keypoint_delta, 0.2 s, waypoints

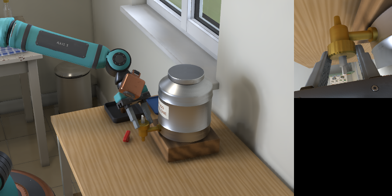R -18 878 1394, 38 71 -59, 83 1 55, 42. Camera 1843, 0 49 87, 100 1 0

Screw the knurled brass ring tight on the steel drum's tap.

R513501510457499488496498480
